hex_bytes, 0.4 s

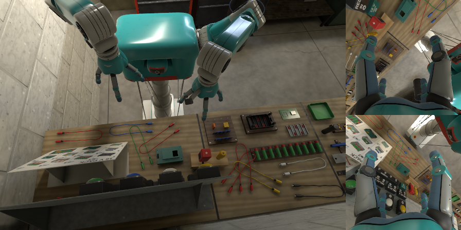R -171 495 356, 0 100 0, 100 0 7, 126, tips 0 -73 123, 72 0 123, 0 72 123, -72 0 123. L 109 565 321, 0 100 0, -100 0 -7, 126, tips 0 73 123, 73 0 123, 0 -73 123, -73 0 123. Base. Camera 1860, 1 91 42, 100 -1 0

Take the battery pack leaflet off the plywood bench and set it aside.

8008007FF8008008000008008008008008008008008008008008008008018007FF800800800000800800800800800800800800800800800800ABE800800
